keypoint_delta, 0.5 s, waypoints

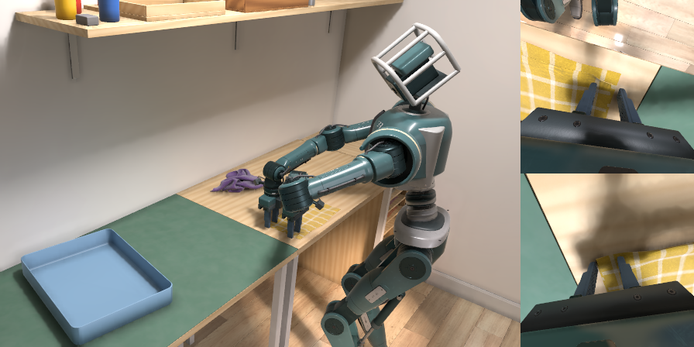R 98 930 1617, 3 100 4, 58 -5 81, 37. L 179 930 1556, 2 100 3, -57 4 -82, 38. Base. Camera 1723, 3 41 91, 100 -6 0

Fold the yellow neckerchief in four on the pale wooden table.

R508504511523499531480502471 L509504511521498532478501470 B500500500
